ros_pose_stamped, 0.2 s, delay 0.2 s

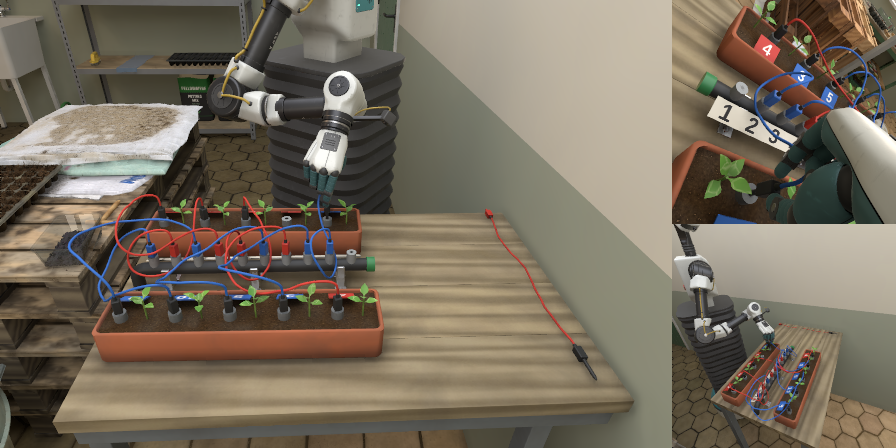R 258 -421 126, -11 -7 -99, 40 -92 2, 7, tips 12 30 124, 16 60 125, 6 45 63, -10 42 57, -22 41 51. Base. Camera 747 -1088 586, -48 69 -53, 81 58 1
pose: {position: {x: 0.2577, y: -0.4215, z: 0.1256}, orientation: {x: 0.977, y: 0.203, z: -0.061, w: 0.025}}
gripper: {position: 0.0071}
thumb: {thumb_x: 0.0122, thumb_y: 0.0303, thumb_z: 0.1238}
index: {index_x: 0.0157, index_y: 0.0603, index_z: 0.1252}
middle: {middle_x: 0.0062, middle_y: 0.0446, middle_z: 0.0632}
ring: {ring_x: -0.0103, ring_y: 0.0424, ring_z: 0.0568}
little: {little_x: -0.0219, little_y: 0.0412, little_z: 0.0514}
base: {forward: 0.0000, left: 0.0000, turn_left: 0.000}

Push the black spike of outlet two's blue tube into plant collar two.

pose: {position: {x: 0.2553, y: -0.4212, z: 0.1314}, orientation: {x: 0.982, y: 0.189, z: 0.000, w: 0.000}}
gripper: {position: 0.0066}
thumb: {thumb_x: 0.0141, thumb_y: 0.0313, thumb_z: 0.1238}
index: {index_x: 0.0149, index_y: 0.0619, index_z: 0.1252}
middle: {middle_x: 0.0063, middle_y: 0.0437, middle_z: 0.0708}
ring: {ring_x: -0.0103, ring_y: 0.0402, ring_z: 0.0617}
little: {little_x: -0.0211, little_y: 0.0402, little_z: 0.0553}
base: {forward: 0.0000, left: 0.0001, turn_left: 0.001}
